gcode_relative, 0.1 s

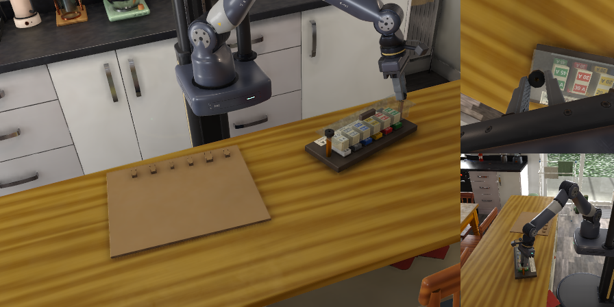R 487 447 112, 19 17 -97, 68 -73 0, 25. Base. Camera 1523 -341 823, -79 20 -58, 30 95 -9

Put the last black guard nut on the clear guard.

G91 G1 X0.0 Y-0.4 Z-0.3 A0.1 B-0.2 C0.0 S0.2
